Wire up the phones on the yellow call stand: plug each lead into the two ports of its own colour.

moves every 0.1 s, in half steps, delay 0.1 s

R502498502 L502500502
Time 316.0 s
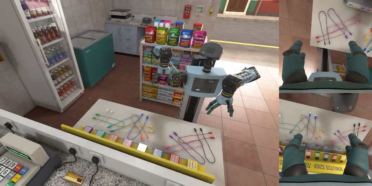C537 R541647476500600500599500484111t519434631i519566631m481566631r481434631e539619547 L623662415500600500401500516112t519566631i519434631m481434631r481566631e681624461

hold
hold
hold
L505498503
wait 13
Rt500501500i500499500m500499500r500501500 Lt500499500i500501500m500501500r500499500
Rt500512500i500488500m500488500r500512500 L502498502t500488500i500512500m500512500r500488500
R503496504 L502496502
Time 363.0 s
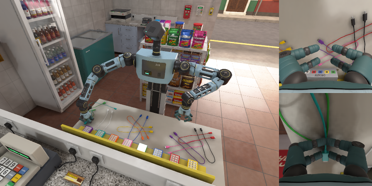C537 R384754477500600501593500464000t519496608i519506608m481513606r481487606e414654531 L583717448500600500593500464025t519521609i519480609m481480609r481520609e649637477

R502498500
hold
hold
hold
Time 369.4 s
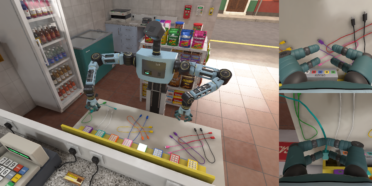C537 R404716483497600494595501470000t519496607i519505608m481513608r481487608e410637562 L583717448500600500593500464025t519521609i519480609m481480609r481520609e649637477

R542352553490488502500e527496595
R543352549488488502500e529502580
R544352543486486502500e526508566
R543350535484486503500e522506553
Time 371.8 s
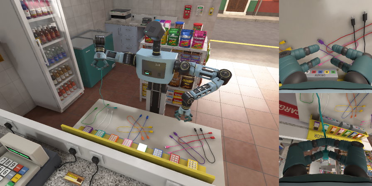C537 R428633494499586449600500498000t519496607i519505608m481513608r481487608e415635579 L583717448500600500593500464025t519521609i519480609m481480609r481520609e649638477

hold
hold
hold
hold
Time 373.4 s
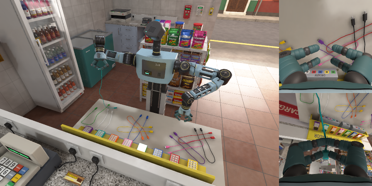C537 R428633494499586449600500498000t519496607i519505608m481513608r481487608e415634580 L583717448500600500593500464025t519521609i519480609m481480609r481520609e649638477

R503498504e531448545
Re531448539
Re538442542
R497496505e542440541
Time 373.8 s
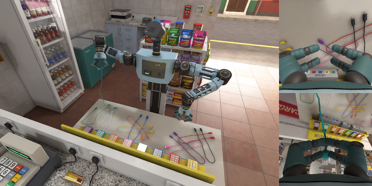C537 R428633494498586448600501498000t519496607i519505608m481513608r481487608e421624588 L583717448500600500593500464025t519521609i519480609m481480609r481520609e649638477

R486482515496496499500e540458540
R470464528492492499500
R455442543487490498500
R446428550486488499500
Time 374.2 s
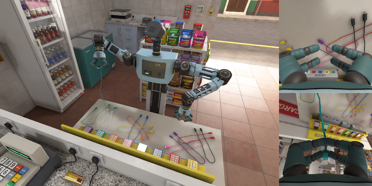C537 R426630496500584446600500500000t519496607i519505608m481513608r481487608e427619594 L583717448500600500593500464025t519521609i519480609m481480609r481520609e649638477

R445414553484486499500
R448406550482484499500
R454398547482484499500e490500488
R461394542484486499500e486488480
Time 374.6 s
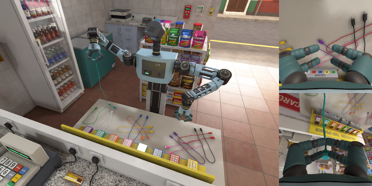C537 R417616504505579439600500508000t519496607i519505608m481513608r481487608e427621595 L583717448500600500593500464025t519521609i519480609m481480609r481520609e649638477

R468390536484486499500e480480469
R475386533483486497500e479474463
R481384528483486497500e487458464
R484390523483486497500e501444471
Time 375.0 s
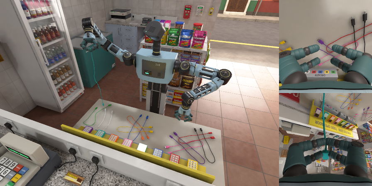C537 R411598510511573432599500516000t519496607i519505608m481513608r481487608e424617590 L583717448500600500593500464025t519521609i519480609m481480609r481520609e649638477

R489406518485488497500
R494428513489490498500
R499454508
R501474504496498499500
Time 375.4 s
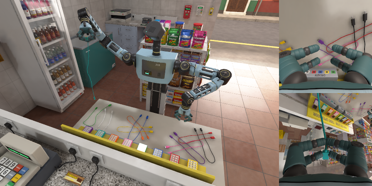C537 R409583513517568428597500523000t519496607i519505608m481513608r481487608e426608587 L583717448500600500593500464025t519521609i519480609m481480609r481520609e649638477

hold
hold
hold
hold
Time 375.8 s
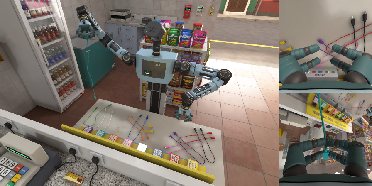C537 R409581513518566427597500524000t519496607i519505608m481513608r481487608e426608587 L583717448500600500593500464025t519521609i519480609m481480609r481520609e649638477

hold
hold
hold
hold
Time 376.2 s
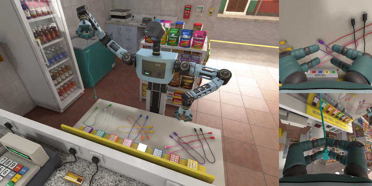C537 R409581513518566427597500524000t519496607i519505608m481513608r481487608e426608587 L583717448500600500593500464025t519521609i519480609m481480609r481520609e649638477

hold
hold
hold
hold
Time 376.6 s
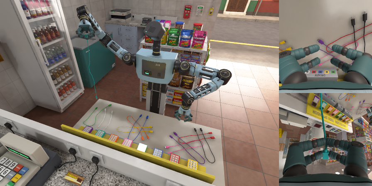C537 R409581513518566427597500524000t519496607i519505608m481513608r481487608e426608587 L583717448500600500593500464025t519521609i519480609m481480609r481520609e649638477

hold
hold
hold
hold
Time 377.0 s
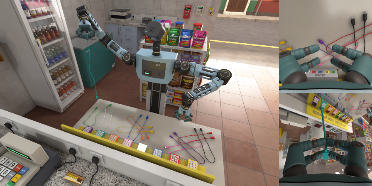C537 R409581513518566427597500524000t519496607i519505608m481513608r481487608e426608587 L583717448500600500593500464025t519521609i519480609m481480609r481520609e649638477

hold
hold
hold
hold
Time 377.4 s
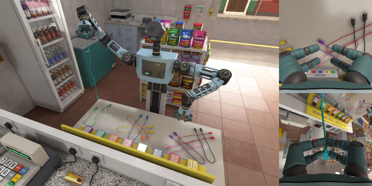C537 R409581513518566427597500524000t519496607i519505608m481513608r481487608e426608587 L583717448500600500593500464025t519521609i519480609m481480609r481520609e649638477

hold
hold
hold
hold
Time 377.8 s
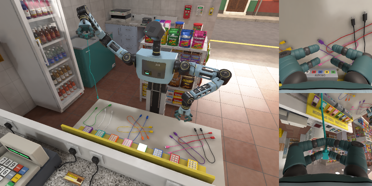C537 R409581513518566427597500524000t519496607i519505608m481513608r481487608e426608587 L583717448500600500593500464025t519521609i519480609m481480609r481520609e649638477

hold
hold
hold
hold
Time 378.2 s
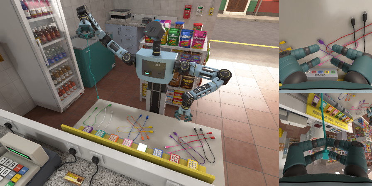C537 R409581513518566427597500524000t519496607i519505608m481513608r481487608e426608587 L583717448500600500593500464025t519521609i519480609m481480609r481520609e649638477

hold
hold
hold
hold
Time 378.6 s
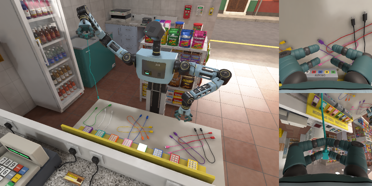C537 R409581513518566427597500524000t519496607i519505608m481513608r481487608e426608587 L583717448500600500593500464025t519521609i519480609m481480609r481520609e649638477

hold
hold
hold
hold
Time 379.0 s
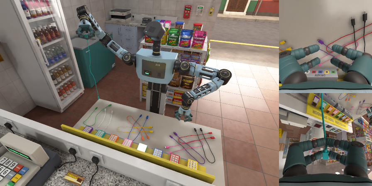C537 R409581513518566427597500524000t519496607i519505608m481513608r481487608e426608587 L583717448500600500593500464025t519521609i519480609m481480609r481520609e649638477

R523502504500498500500
R548506506500496502500
R581512508500492502500
R605516509500490500500e497534519
R618520511500488500500e500534520
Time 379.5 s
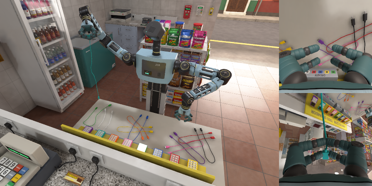C537 R415582513518567428597500525000t519496607i519505608m481513608r481487608e426610588 L583717448500600500593500464025t519521609i519480609m481480609r481520609e649638477

R616520512502488500500
R597518511502490500500
R572512507
R546508506
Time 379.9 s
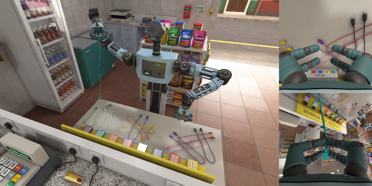C537 R435585515522567429595501531000t519496607i519505608m481513608r481487608e426615591 L583717448500600500593500464025t519521609i519480609m481480609r481520609e649638477

R525504504500496500500
hold
hold
hold
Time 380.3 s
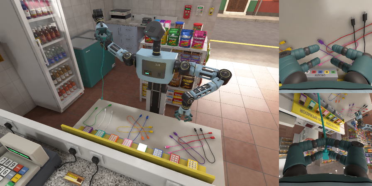C537 R439586515524567430595501532000t519496607i519505608m481513608r481487608e426616591 L583717448500600500593500464025t519521609i519480609m481480609r481520609e649638477

hold
hold
hold
hold
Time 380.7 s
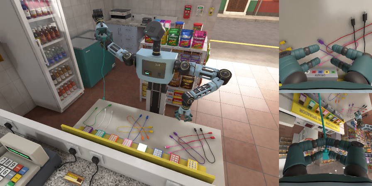C537 R439586515524567430595501533000t519496607i519505608m481513608r481487608e426616591 L583717448500600500593500464025t519521609i519480609m481480609r481520609e649638477

B500501500
B500503500
B500505500
B500506500
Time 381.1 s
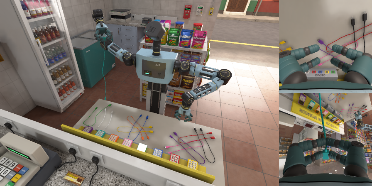C537 R439586515524567430595501533000t519496607i519505608m481513608r481487608e426616591 L583717448500600500593500464025t519521609i519480609m481480609r481520609e650638477

B500507500
B500508500
B501509500
B501510500
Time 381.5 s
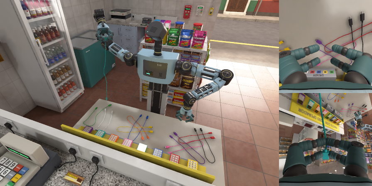C537 R442586514524567430595501533000t519496607i519505608m481513608r481487608e429616590 L586717447500600500593500464025t519521609i519480609m481480609r481520609e652638476

B500511500
B500511500
B500511500
B501510500
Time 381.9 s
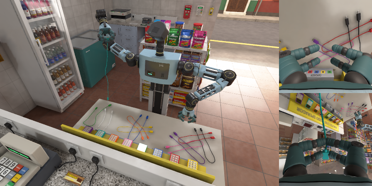C537 R447586512524567430595501533000t519496607i519505608m481513608r481487608e434616588 L590717445500600500593500464025t519521609i519480609m481480609r481520609e657638474

B500510500
B500509500
B500507500
B501506500
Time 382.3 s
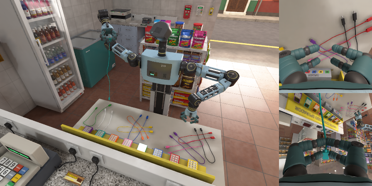C537 R450586510524567430595501533000t519496607i519505608m481513608r481487608e437616586 L594717443500600500593500464025t519521609i519480609m481480609r481520609e661638472

B500505500
hold
B500501500
B501501500
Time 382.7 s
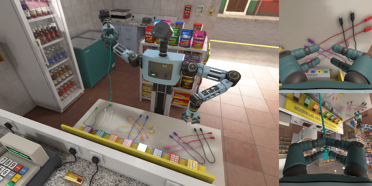C537 R452586509524567430595501533000t519496607i519505608m481513608r481487608e438616586 L596717442500600500593500464025t519521609i519480609m481480609r481520609e662638472

B500502500
B500504500
B500505500
B500507500
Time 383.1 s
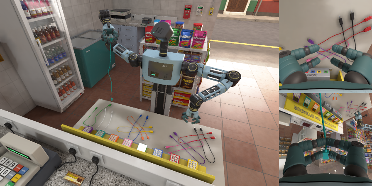C537 R452586509524567430595501533000t519496607i519505608m481513608r481487608e440616585 L596717442500600500593500464025t519521609i519480609m481480609r481520609e663638471

B500508500
B500509500
B501510500
B501510500
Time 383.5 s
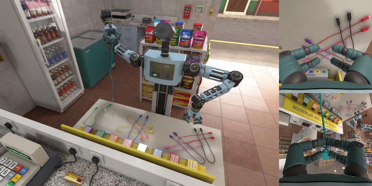C537 R456586508524567430595501533000t519496607i519505608m481513608r481487608e443616584 L600717441500600500593500464025t519521609i519480609m481480609r481520609e666638470

B501511500
B500511500
B500511500
B500510500
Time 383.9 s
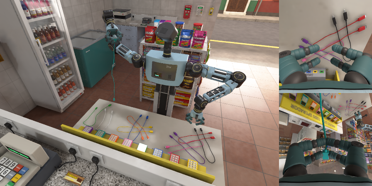C537 R460586506524567430595501533000t519496607i519505608m481513608r481487608e447616582 L604717439500600500593500464025t519521609i519480609m481480609r481520609e671638468

B500509500
B500508500
B500507500
B500506500
